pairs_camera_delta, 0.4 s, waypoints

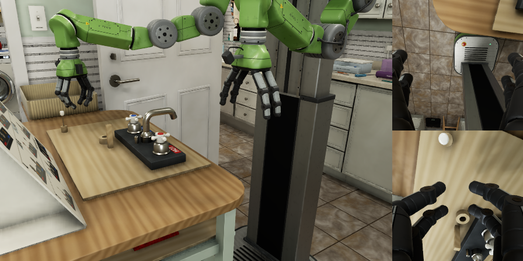R -405 -93 1080, 1 94 34, 61 -28 74, 30, tips 19 -23 146, 18 23 146, -18 23 147, -18 -22 146. L 130 -62 790, -1 94 34, -61 -27 75, 126, tips 18 74 147, 18 -74 147, -18 -74 147, -18 74 147. Base. Camera 406, 1 -94 -34

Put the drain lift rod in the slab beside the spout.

R: position x=-56 y=+1 z=+20 rotation rx=-0.3 ry=+12.5 rz=+5.5 grip=-1 thumb thumb_x=+0 thumb_y=+0 thumb_z=+0 index index_x=+0 index_y=+0 index_z=+0 middle middle_x=+0 middle_y=-1 middle_z=-1 ring ring_x=+0 ring_y=+0 ring_z=+0 | L: position x=+0 y=+0 z=+0 rotation rx=+0.0 ry=+0.0 rz=-0.1 | base forward=+0 left=+0 turn_left=+0.0
